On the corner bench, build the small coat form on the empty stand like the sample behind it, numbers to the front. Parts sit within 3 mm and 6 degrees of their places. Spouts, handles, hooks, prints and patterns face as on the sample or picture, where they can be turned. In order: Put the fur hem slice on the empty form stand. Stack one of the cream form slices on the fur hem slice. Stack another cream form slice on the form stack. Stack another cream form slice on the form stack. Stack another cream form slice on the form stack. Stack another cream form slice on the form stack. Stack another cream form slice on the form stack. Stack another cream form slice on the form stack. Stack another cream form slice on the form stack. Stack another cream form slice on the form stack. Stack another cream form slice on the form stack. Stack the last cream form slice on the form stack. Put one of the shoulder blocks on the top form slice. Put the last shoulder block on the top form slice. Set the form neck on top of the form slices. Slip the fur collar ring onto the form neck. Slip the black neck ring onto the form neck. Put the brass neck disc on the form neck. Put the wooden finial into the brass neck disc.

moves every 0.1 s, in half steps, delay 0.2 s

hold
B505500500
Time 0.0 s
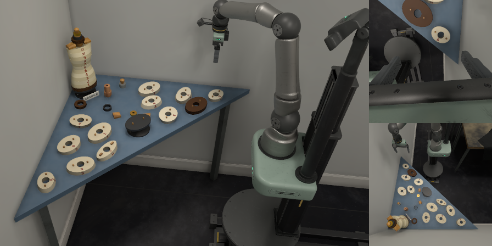C544 R553771647500600500507500600110e605689577

B517500500
B529500500
B531500500
B522500500
hold
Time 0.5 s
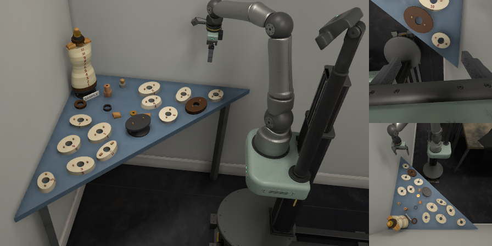C544 R545771648500600500508500600110e599689578

hold
hold
hold
hold
hold
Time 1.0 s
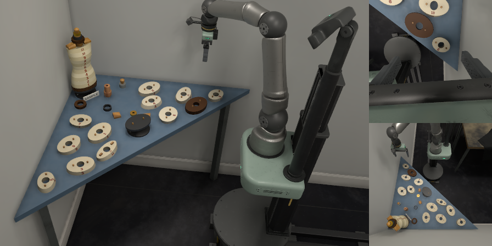C544 R541771648500600500508500600110e593689578

R500504500
R500516500e500516500
R500530500e500532500
R500536500e500540500
R500528500e500532500
R500516500e500518500
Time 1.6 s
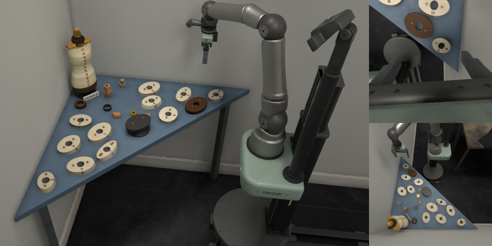C544 R541774648500600500508500600110e593692578

R500504500
hold
hold
hold
R494508492498490504500
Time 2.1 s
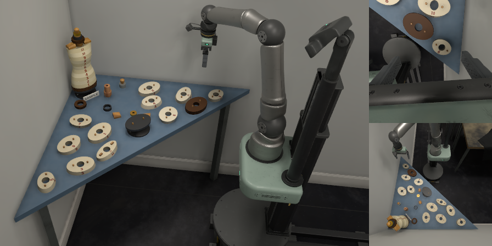C544 R541778648500600500508500600110e593697578

R488516484496480505500
R482524476495470509500
R477532467493460513500
R473534462495456516500
R473536462496454518500
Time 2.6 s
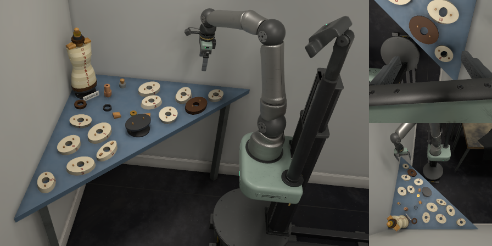C544 R538783644495600496489503599110e593697578

R475534464496456518500
R477530470497462515500
R482522476499470511500
R488516484499480508500
R495508491499490506500
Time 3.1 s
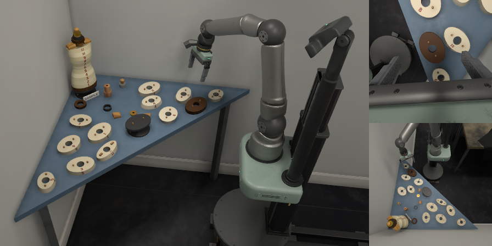C544 R531792635483598488451502587110e594697578

hold
hold
hold
R501512502499512496500
R502526503499526493500
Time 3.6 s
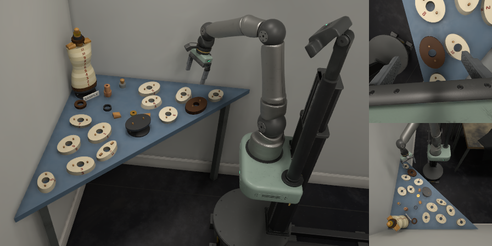C544 R530793633480597487445500583110e594697578

R505540504497538490500
R508550504497546487500
R509558505497552487500
R509560505499556486493
R509560505499558486500
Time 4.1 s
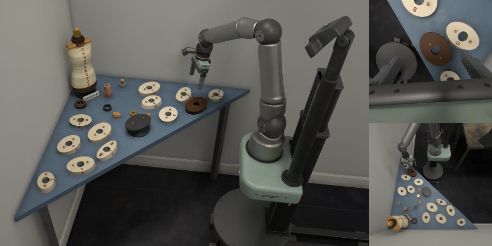C544 R531803634485598490475506597110e591698581

R509560505500558487495
R509560505501558489500
R508558507503556488495
R508556507504554489500
R508550504504548492489
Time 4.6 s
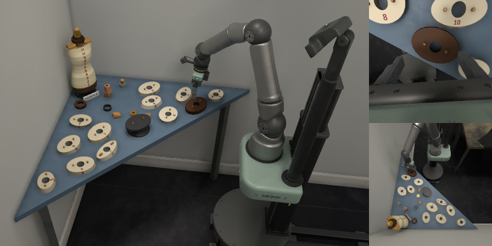C544 R534820636494600496530506595093e583701585

R507538502502538493500
R505526504502526496500
R501512502502514499500
R500504500502504499500
hold
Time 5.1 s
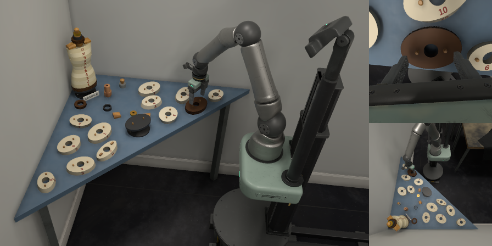C544 R536831637500600500562500578082e574706588

R500500500
R500502500
R500516500
R501530502
R501536502
R500532500
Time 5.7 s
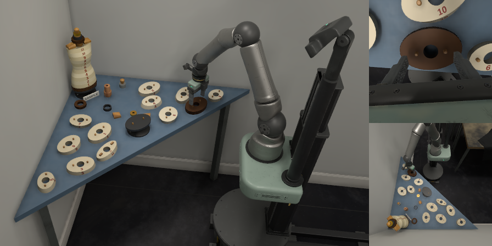C544 R536832637500600500563500578082e573706589

R500518500
R500506500
hold
hold
R500500500500502500494
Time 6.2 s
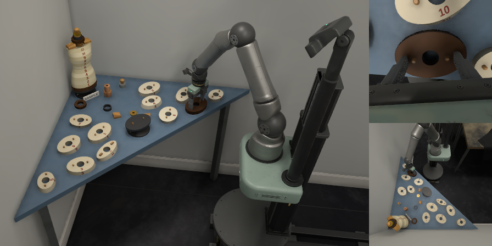C544 R536839637500600500562500578082e570709592

hold
R500500500500500500500
R500500500500500500494
hold
R500500500500500500494
hold
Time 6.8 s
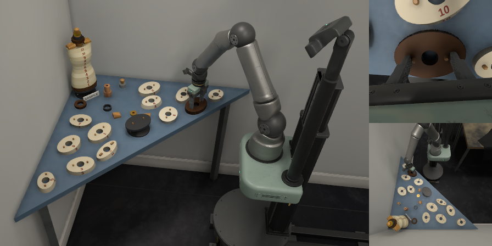C544 R536839637500600500563500578070e570709592

R500500500500500500494
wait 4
R498482501500498500500
R493462498500494500500
R474454482500480500500
R451454467500466500500
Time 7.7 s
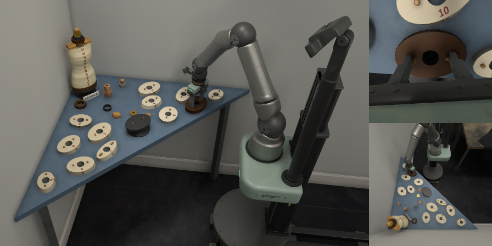C544 R535836637500600500562500578066e570708591

R436460456500456500500
R426468451500450500500
R418476447500448500500
R416482444500448500500
R416486444500448500500
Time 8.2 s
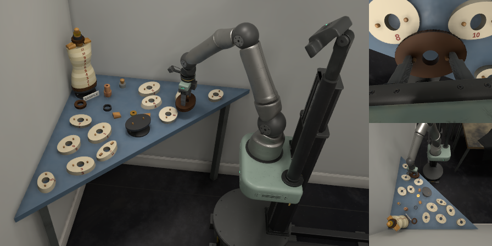C544 R520825626500600500529500596066e572705584

R416486444498448501500
R417486446498448501500
R417486446500448500500
R416486444500448500500
R417486446500448500500
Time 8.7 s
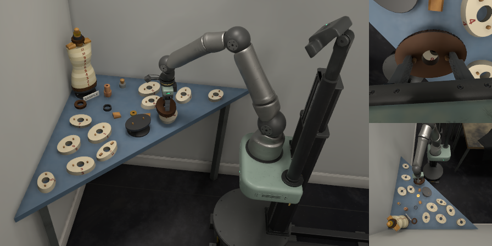C544 R496821611500600500478500598066e564708582

R423488451500452500500
R434490455500460503500
R457502470500474503500
R478512484500486500500
R491510495500494500500
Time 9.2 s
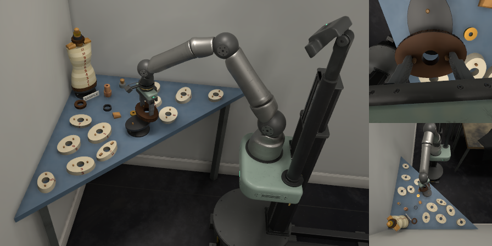C544 R476818597500600500439500579066e554715581

hold
R501500502
hold
hold
hold
R500514500
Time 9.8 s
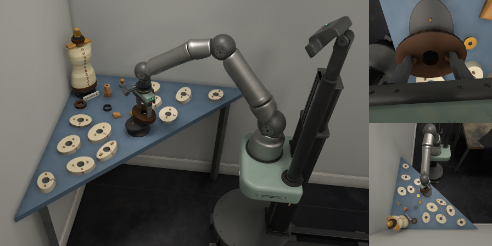C544 R474820596500600500435500576066e551717581

R500528500
R500530500
R500522500
R499512498
hold
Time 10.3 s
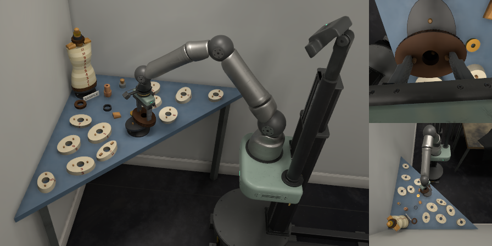C544 R474825596500600500436500576066e549718581

hold
hold
hold
R500498500500500500515
hold
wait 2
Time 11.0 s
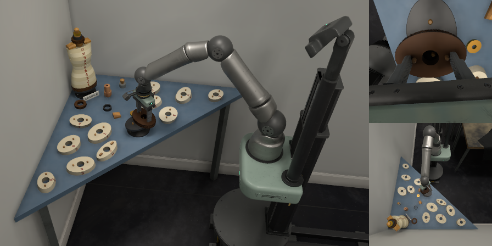C544 R474826596500600500436500576081e549719582

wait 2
R500480500
R500462497501500502500
R501470484513500510500
R499490470526500520500
R500502454536500530500
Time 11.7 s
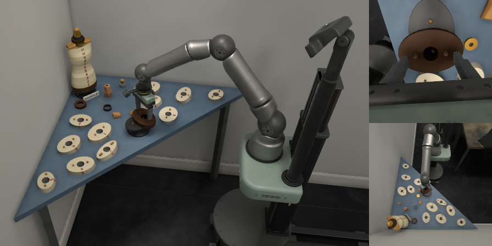C544 R474821596498600502436498577081e551717581

R502508450541500534494e524466408
R501508449541500534500e517478411
R500506452537500532500e510490411
R502506458533500530494e503500404
R503506465535500529500e499510397
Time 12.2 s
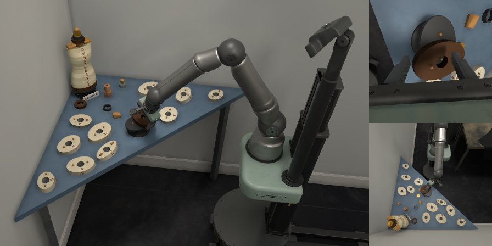C544 R474822583471589535443454568075e557708560

R507506469535500529494
R512508476537500532500
R516508485541500536494
R521512494545500538500
R526514505546500540494
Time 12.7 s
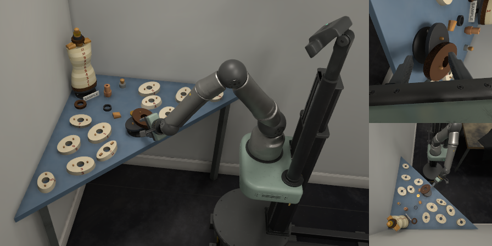C544 R476824575451565559458424549063e556712533

R531514517544500540500
R532514525540500535494
R530514525532500528500
R525510519523500520494
R514506512514500512500
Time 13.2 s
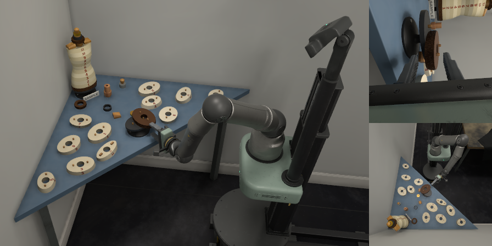C544 R484828578436512576492401509045e544733512

R506502505506500505494
R501500502
hold
hold
R491500512
R481500525
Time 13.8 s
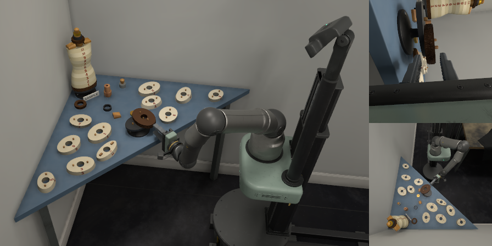C544 R487829580435500576500400500033e540744507

R475502530
R474502528
R483500521
hold
hold
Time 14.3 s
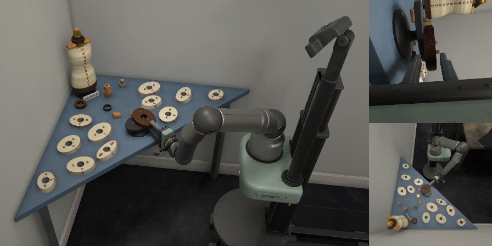C544 R482829586435500576500400500033e537746510

R500500500
R500500500500500500467
hold
hold
hold
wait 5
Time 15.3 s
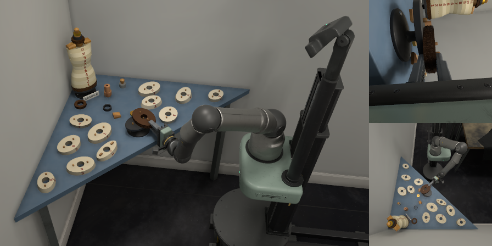C544 R481829587435500576500400500019e536746511

hold
R498482501
R494464502499500498500
R476458508496498495500
R454464518495494491500
R434466529494492489500
R419466533492490486500
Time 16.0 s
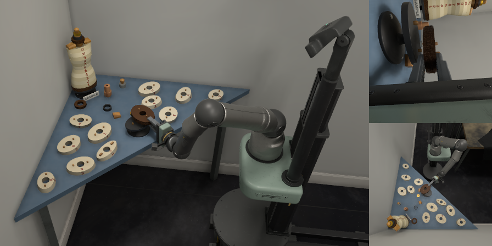C544 R479823588435502576498400501019e539739513

R413470535492488483500
R411476536493486485500e494482545
R410486534492486486500e486496541
R410496534492486486500e479504544
R409504536492486486500e471514548
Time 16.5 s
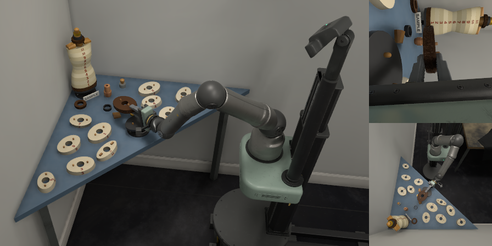C544 R457814597429516568484402507019e539730526

R407512534493486488500e468524550
R407514534493484488500e466530554
R407516537493484488500
R407516537493484488500
R407516534494482489500
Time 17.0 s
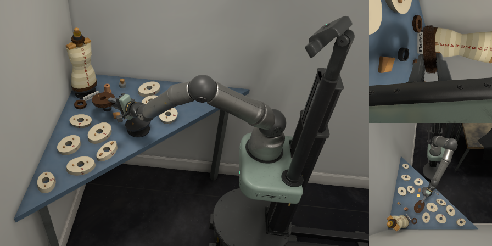C544 R432815607424531557470405511019e532735539

R415514531494484492500e475538588
R425514528494486492500e479540587
R442510520496488495500e486536569
R460506514496492498500e490528549
R479504506497496500500
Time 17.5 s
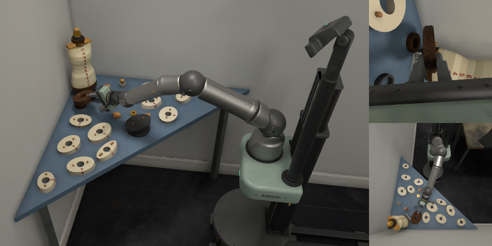C544 R408819616420541544459409511019e524745560

hold
hold
R500500500
R500502500
R500516500
R502530499e496514518
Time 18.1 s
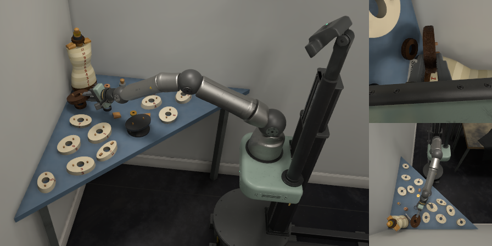C544 R402820618419543540458410511019e523749566

R502532499
R500524500
R500520500
R504516499
R515508493
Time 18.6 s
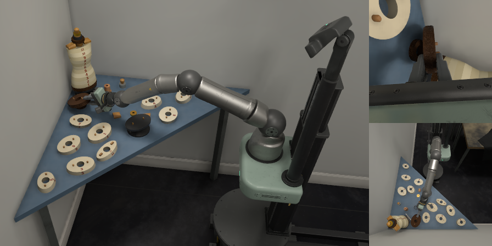C544 R402826618419543540458410511019e522752569

R526506488
R536504485
R541500484
R542500482
R539500482
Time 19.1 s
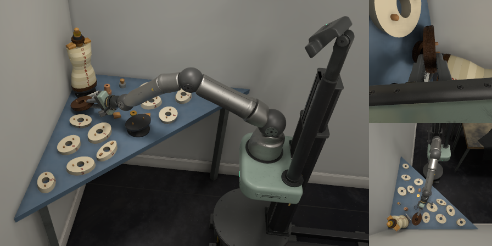C544 R408829616419543540458410511019e524748570

R536498485e514472495
R530496487e512476493
R517492492e509482495
R506486498e508486497
R508474497e511480494
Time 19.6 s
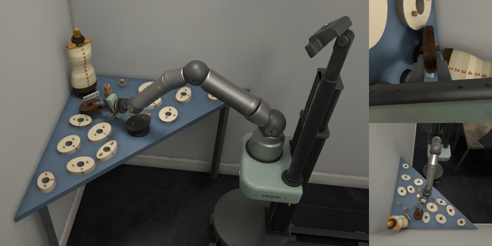C544 R418828612419543540458410511019e528740570

R514466495e517472492
R514462495e519470492
R514468495e518474494
R508480497e512484496
Re503494498
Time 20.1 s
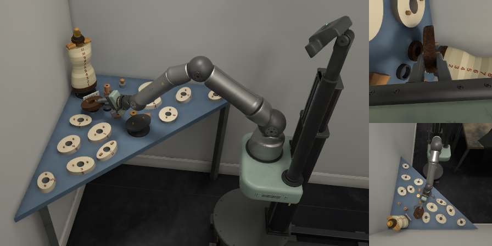C544 R421821610419543540457410511019e532734568

hold
hold
R519496492502504503500
R543494484505510506500
R564490475505516509500
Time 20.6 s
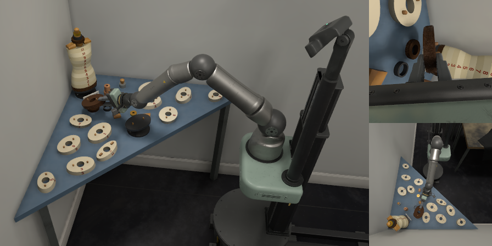C544 R422819610419543540457410511019e533732568

R579490471507520512500e521470448
R591490467509522515500
R596494463511522517500
R599498464511522517500
R597504462510522520500
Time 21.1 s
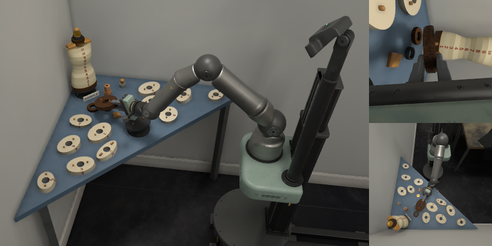C544 R441816603422532554468406511019e538724557

R596508463512520521500
R596514463512518521500
R593516463512516521500e482530451
R585518466510514520500e479536450
R560522476507510515500
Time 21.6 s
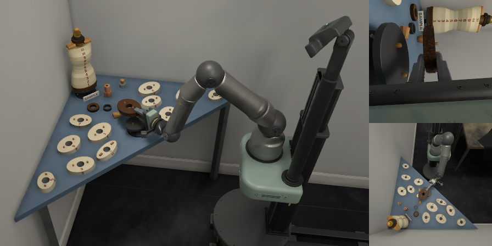C544 R467818593430512570488401506019e538725546

R533526487505506509500
R514528495
R503528498501502502500
R500528500
R500524500
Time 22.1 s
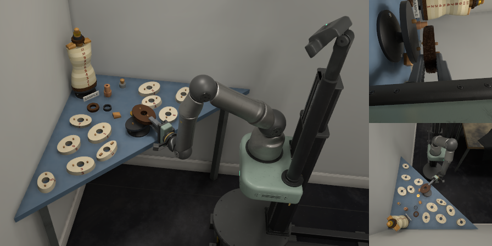C544 R481824587434500576500400500019e533734538

R501514502
hold
R500500500
hold
R500500500500500500514
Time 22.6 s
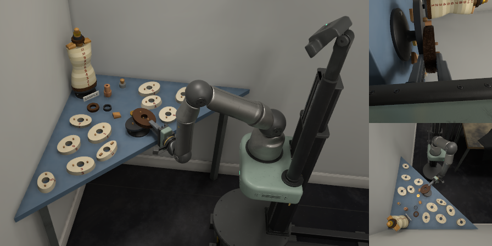C544 R482829587435500576500400500019e530739537

hold
R500498500
hold
hold
hold
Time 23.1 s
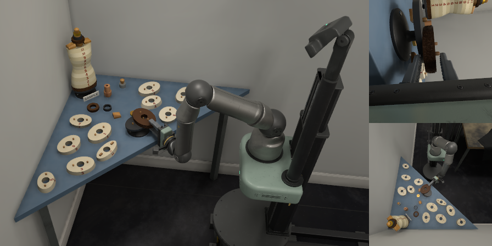C544 R482828587435500576500400500033e530739537

R513500485
R523500472499500498500
R522500473492500493500
R515500483485500487500
R503498498473500478500
R495498506463500468503
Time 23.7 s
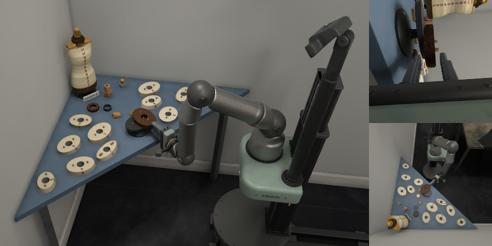C544 R485828583435503576498400503033e532736535

R493496511459500464500
R493496508457500465509
R493496508457500465500
R495496506458500462506
R495494504459500464500
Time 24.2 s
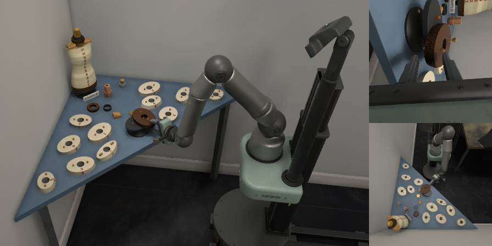C544 R485828584442545568471411535042e548715548

R495494504463500468507
R497494502465500471500e524486557
R497494502465500471500
R498492504464500470507
R497492500461498467500
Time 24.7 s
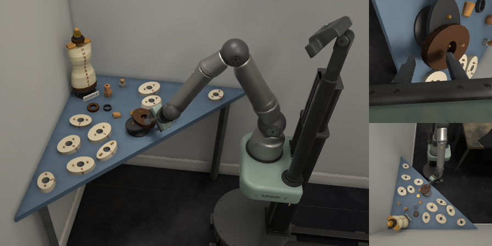C544 R483826585463582544447442562055e560706560

R498490504459498464506
R493488511461500467500
R484484518466500473507
R473482531478498482500e478540560
R467484539487498490506
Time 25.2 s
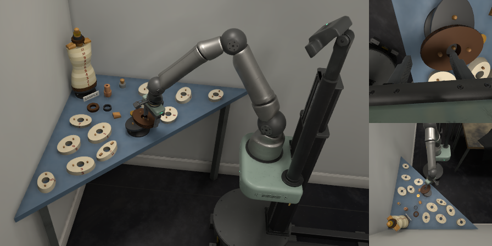C544 R482823586488598515437481575068e560711582

R470486536
R477490526
R488496514
R496500505
hold
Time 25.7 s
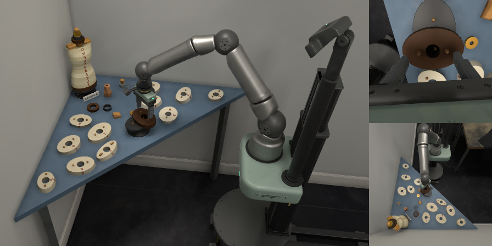C544 R474818595500600500435500576081e555719593

hold
R500518500
R502534499500502500500
R502538499
R500530500
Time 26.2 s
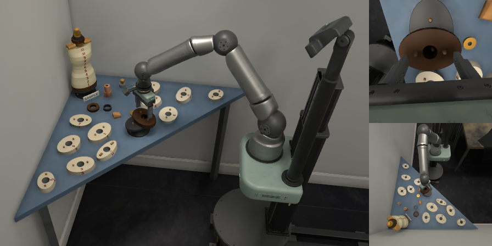C544 R474821596500600500435500576081e554720593

R500518500
R500506500
hold
hold
R500500500500500500494
hold
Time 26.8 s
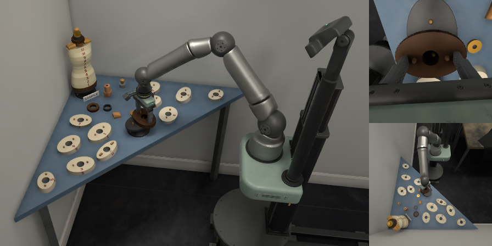C544 R474826596500600500436500576081e552722594

R500500500500500500494
hold
R500500500500500500494
hold
R500500500500500500494
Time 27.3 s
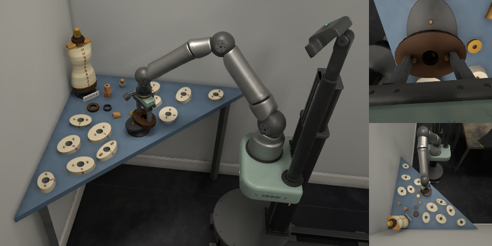C544 R474826596500600500436500577069e552722594

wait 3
R500482500
R500464500500502500500
R497462500500512500500
R496474498500524500500
R495486496500538500500
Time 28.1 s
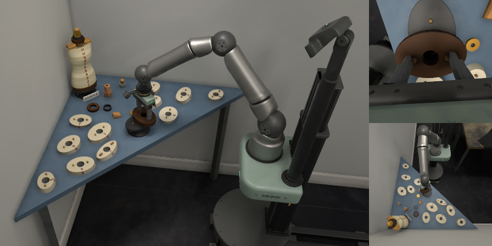C544 R474822596500600500436500577066e554720593

R493496498500548500500
R492500496500554500500
R492498496500556500500
R491496495500554500500
R491498495500554500500
